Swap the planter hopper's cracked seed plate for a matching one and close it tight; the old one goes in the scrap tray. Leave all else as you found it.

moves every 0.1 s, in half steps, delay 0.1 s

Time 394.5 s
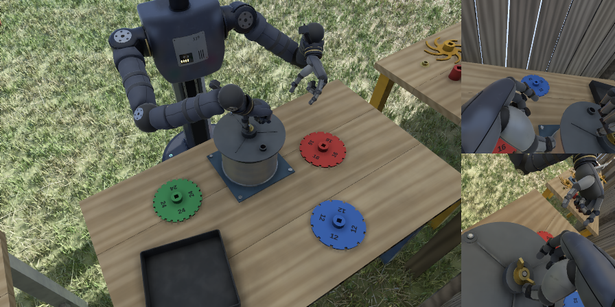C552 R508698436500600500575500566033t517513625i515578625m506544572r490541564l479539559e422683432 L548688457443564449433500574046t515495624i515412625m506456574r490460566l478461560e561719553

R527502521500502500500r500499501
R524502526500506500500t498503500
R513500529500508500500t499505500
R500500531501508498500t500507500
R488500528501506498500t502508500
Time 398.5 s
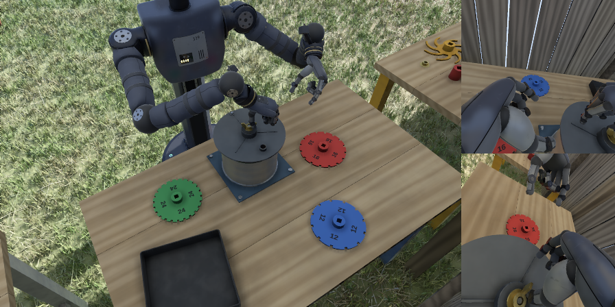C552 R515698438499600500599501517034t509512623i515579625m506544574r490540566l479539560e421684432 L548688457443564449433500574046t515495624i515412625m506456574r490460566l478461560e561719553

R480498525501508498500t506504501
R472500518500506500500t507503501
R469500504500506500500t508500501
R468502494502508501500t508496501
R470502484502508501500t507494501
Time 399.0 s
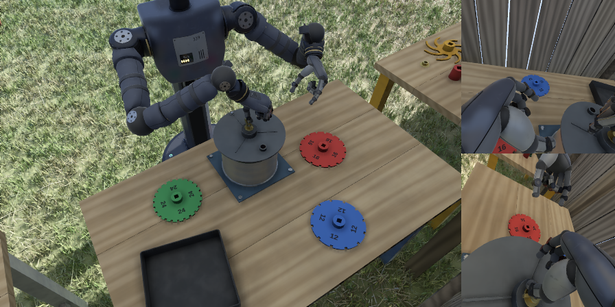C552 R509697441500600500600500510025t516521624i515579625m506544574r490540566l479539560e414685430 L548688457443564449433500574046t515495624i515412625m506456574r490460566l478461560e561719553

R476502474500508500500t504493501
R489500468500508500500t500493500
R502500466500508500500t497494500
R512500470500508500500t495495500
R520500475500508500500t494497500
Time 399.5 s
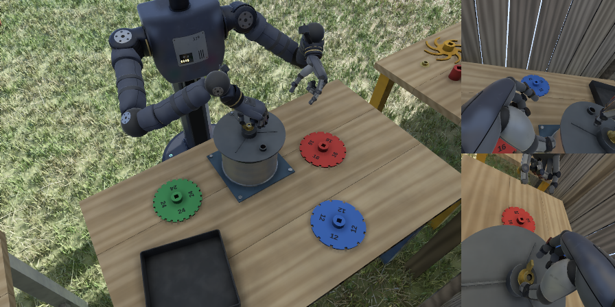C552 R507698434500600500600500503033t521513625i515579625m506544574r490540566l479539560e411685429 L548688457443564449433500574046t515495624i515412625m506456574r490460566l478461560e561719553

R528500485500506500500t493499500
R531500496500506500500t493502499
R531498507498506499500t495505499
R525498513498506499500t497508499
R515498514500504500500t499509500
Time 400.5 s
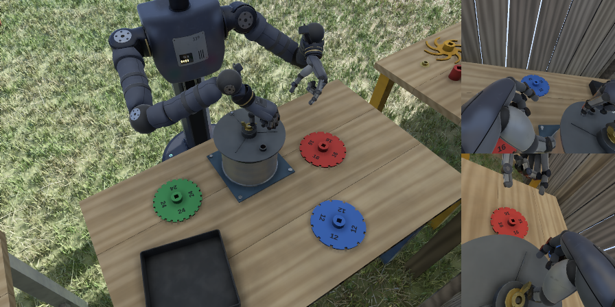C552 R515697433500600500600500495031t512515624i515579625m506544574r490540566l479539560e419683431 L548688457443564449433500574046t515495624i515412625m506456574r490460566l478461560e561719553

R500500507500502500500t505502501
R502500520500506500500
R499500528500508500500t504501500
R491500530500508500500
R481500523500508500500t505500500
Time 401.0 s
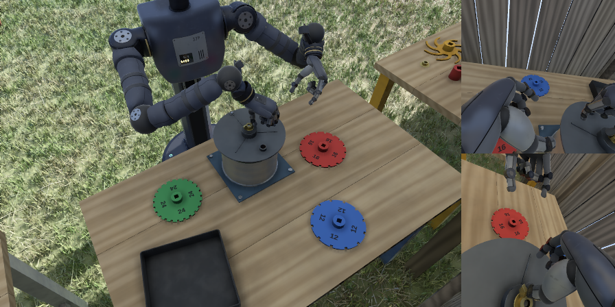C552 R515697437500600500600500491029t514517624i515579625m506544574r490540566l479539560e419683431 L548688457443564449433500574046t515495624i515412625m506456574r490460566l478461560e561719553

R473500516500508500500t505498500
R469500504500508500500t504496500
R468500492500506500500t501495500
R471500482t499494500
R480500476t498494500
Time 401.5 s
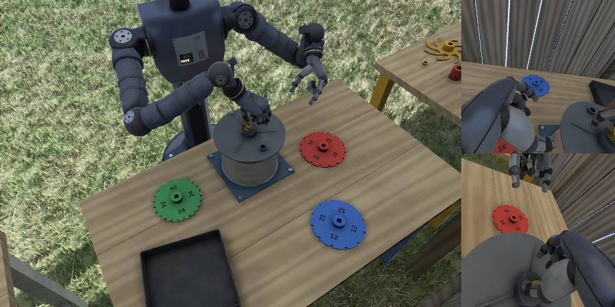C552 R508697439500600500599500485029t520517624i515579625m506544574r490540566l479539560e414685430 L548688457443564449433500574046t515495624i515412625m506456574r490460566l478461560e561719553

R490498470t497495500
R501498468t496496500
R508500472t495497500
R512500481t494499500
R504500498t498502500
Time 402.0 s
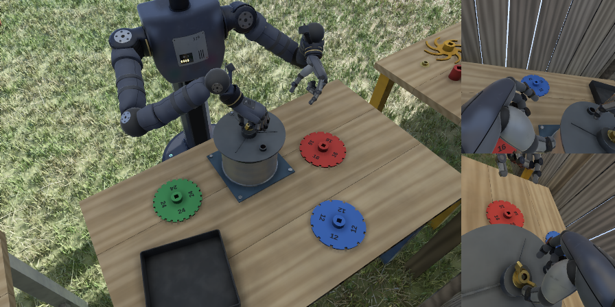C552 R507697431500600500599500484035t516511624i515579625m506544574r490540566l479539560e411685429 L548688457443564449433500574046t515495624i515412625m506456574r490460566l478461560e561719553

R489502514t500503500
R478504524
R474504526
R480502521
hold
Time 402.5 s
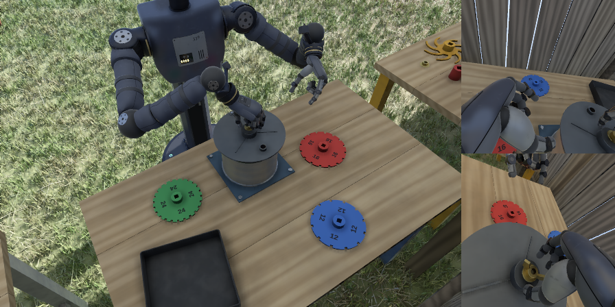C552 R503698436500600500599500485033t515514624i515579625m506544574r490540566l479539560e409686429 L548688457443564449433500574046t515495624i515412625m506456574r490460566l478461560e561719553

hold
hold
R498500499
Rt501505500i500495500
hold
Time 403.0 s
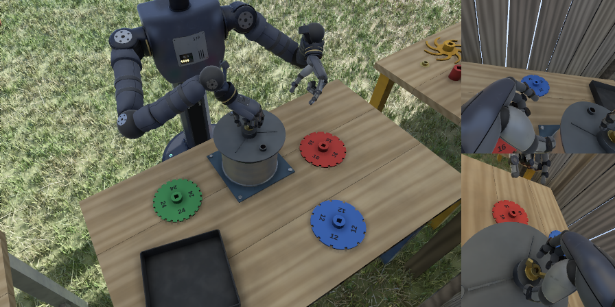C552 R502698436500600500599500485032t515514624i515579625m506544574r490540566l479539560e408686429 L548688457443564449433500574046t515495624i515412625m506456574r490460566l478461560e561719553

Rt500504500i500495500
Rt500504500i500495500
Ri500495500
Rt500504500i500495500
Rt500504500i500495500
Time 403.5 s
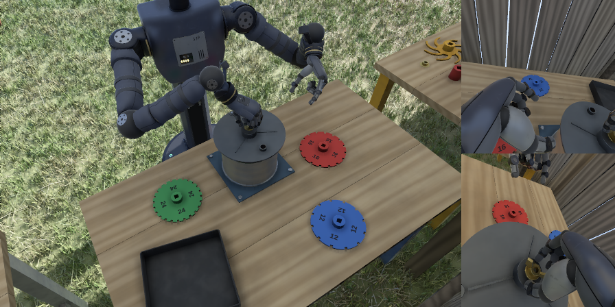C552 R502698436500600500599500485021t515521624i515571625m506544574r490540566l479539560e408686429 L548688457443564449433500574046t515495624i515412625m506456574r490460566l478461560e561719553

Rt500504500i500495500
Rt500504500i500495500
Rt500504500i500495500
Rt500504500i500495500
Rt499504500i500494500
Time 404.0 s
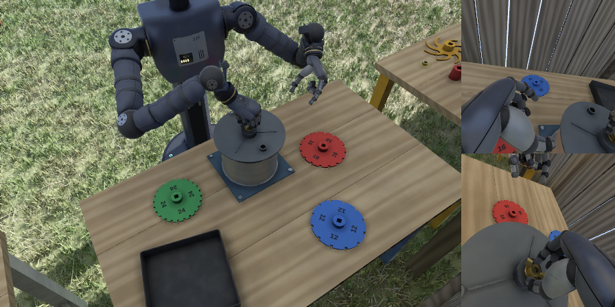C552 R502698436500600500599500485012t515527624i516564626m506544574r490540566l479539560e408686429 L548688457443564449433500574046t515495624i515412625m506456574r490460566l478461560e561719553

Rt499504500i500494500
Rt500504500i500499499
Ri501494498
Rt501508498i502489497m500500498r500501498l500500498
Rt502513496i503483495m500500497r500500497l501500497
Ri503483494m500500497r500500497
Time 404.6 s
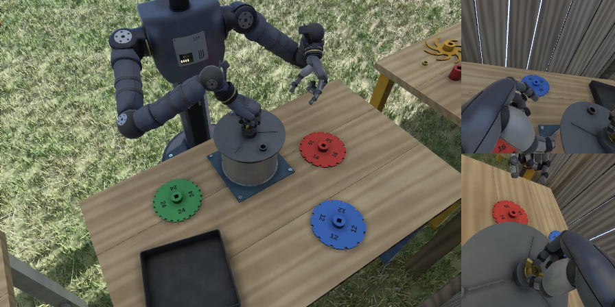C552 R502698436500600500599500485007t515530625i516561626m506544573r490540565l479539558e408686429 L548688457443564449433500574046t515495624i515412625m506456574r490460566l478461560e561719553

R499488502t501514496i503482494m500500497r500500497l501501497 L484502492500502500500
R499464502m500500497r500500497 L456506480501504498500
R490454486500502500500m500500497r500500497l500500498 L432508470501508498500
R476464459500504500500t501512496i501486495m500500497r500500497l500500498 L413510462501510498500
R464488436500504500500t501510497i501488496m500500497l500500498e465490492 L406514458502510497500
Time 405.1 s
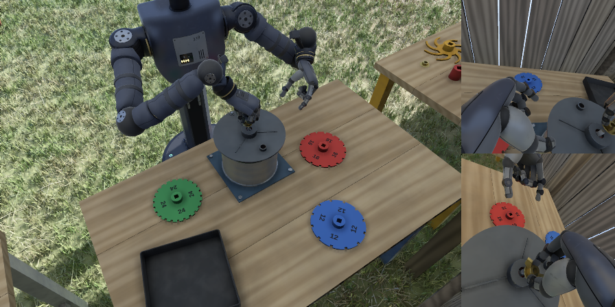C552 R500690432500600500599500483007t515530624i516559626m506544568r490540559l479540554e407682428 L534690451441565453437500578046t515495624i515412625m506456574r490460566l478461560e561719545

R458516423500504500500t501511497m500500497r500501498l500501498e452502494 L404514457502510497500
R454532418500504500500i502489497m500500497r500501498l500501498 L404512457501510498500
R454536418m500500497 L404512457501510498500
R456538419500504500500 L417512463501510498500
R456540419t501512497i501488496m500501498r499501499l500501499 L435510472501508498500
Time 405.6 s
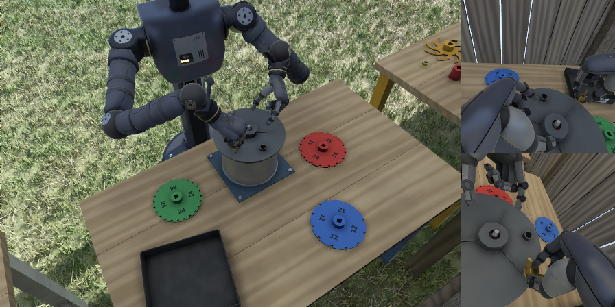C552 R489697412500600500598500480007t515530624i516559626m507544564r490541557l478541552e397684427 L510693440439567459444500583046t515495624i515412625m506456574r490460566l478461560e557721529

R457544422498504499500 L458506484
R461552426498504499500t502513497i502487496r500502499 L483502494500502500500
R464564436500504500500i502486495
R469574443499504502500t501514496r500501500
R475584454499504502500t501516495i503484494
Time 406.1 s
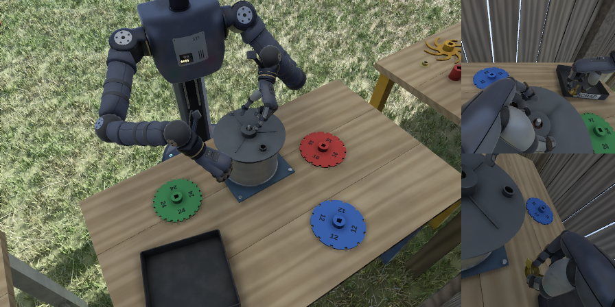C552 R479712392500600501597500477007t516530625i516559626m507545562r490543556l478542551e389690428 L503694437438568461447500585046t515495624i515412625m506456574r490460566l478461560e552722521

R482590468498504499500
R488594481498504499500t501515495 L500500500
R493598489500504500500
R498592496500504500500
R500580500e499528513
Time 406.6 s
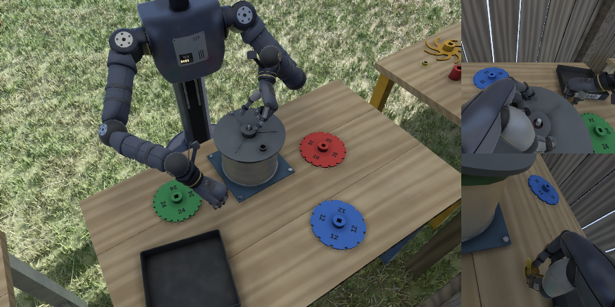C552 R475738384500600501596500473007t516530624i516559626m507545562r490543556l478542551e387701432 L503694437438568461447500585046t515495624i515412625m506456574r490460566l478461560e552722521

R500562500
R500542500
R499524502
R499508502
hold
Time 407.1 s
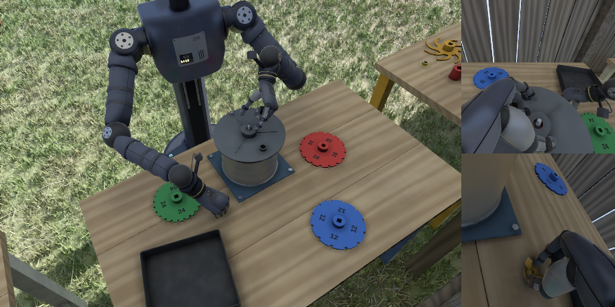C552 R475751384500600500596500472007t516529624i516559626m507545562r490543556l478542551e387706435 L503694437438568461447500585046t515495624i515412625m506456574r490460566l478461560e552722521

hold
R500502500t501512497i501489496 L499524497
R500500500t500504499i500496499 L500544496
Rt500499500i500501500 L501548498
R500496500t500498500i500502500 L500540500
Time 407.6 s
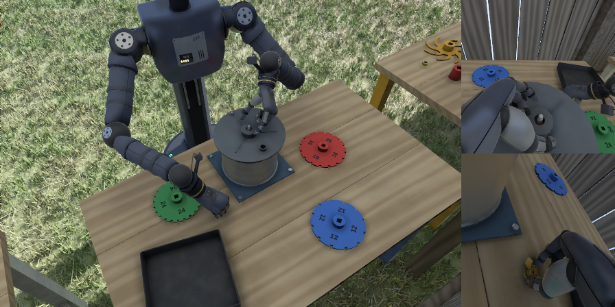C552 R475751385500600500596500472009t515529624i516559626m507545562r490543556l478542551e387706435 L503701437438568461447500585046t515495624i515412625m506456574r490460566l478461560e551724524

R500478500t500497500i500504500 L500524500
R500458500t500496500i500504500
R500454500500502500500t500490500i500513500m500499505r500498503l500499504
R500464500t500494500m500499504r500498506l500499503
R500480500t500497500i500507500m500499508r500500505l501498506
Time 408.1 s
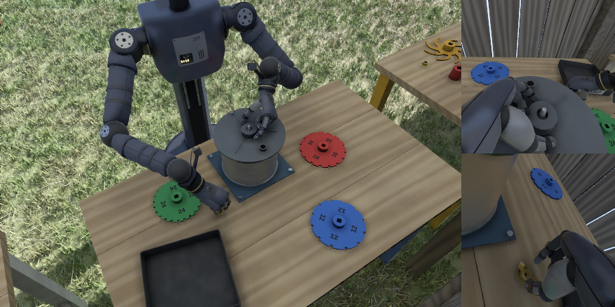C552 R475743385500600500596500472021t515521625i516569626m507544565r490542558l478541553e386704434 L503705437438568461447500585046t515495624i515412625m506456574r490460566l478461560e550727529

Rm500499507r500500503l500499503
Rt500501500m500500506r500500502l500500503
Ri499500500r500500502l500500502
Rt499497500i499503500r500500502 Lt500494500i500506500
Rt500492500i500508500m500500501r500500502 Lt500493500
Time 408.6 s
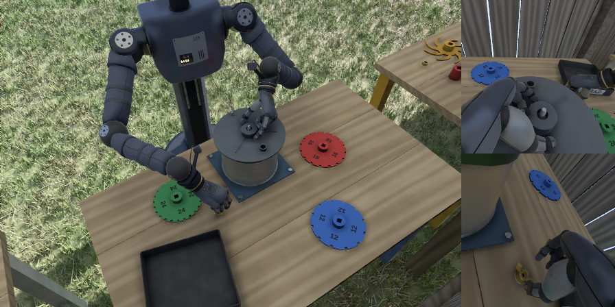C552 R475741384500600500596500471023t515520625i515573626m507544573r490541563l478540558e386703433 L503705437438568461447500585045t515495624i515412625m506456574r490460566l478461560e550727529

Rl501500501 Li500506500
Rr500499501 Lt500495500i500506500
Rr500499501
Rr500499501 Lt500497500i499500500
Lt500501500i499500500
Lt501490499i501511499m500500499r500500499l500500499
Lt501479496i502523496m500500497r500500497l501500497
Lt502471494i504531493
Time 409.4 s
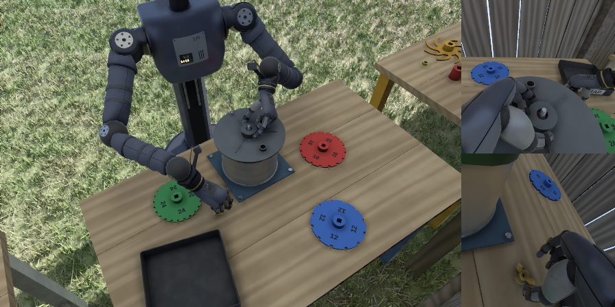C552 R475742385500600500596500472035t515512625i515581626m507544574r490540566l479540559e386703433 L503705437438568461447500585033t515486624i515420625m506456574r490460566l478461559e550727529

R499494502 L499496502i504529493m500500497r500500497l501499497
R502472508505508496500 L499474502t502469493i504531492m500500497r500500497l501500497
R507448516509516489500 L498450499m500500497r500500497l500500498
R510428522513522487500 L497432501t506470493m500500497r500500497l500500498
R510418525516526486500 L503434502t505476493i503518494m500500497r500500497l500500498
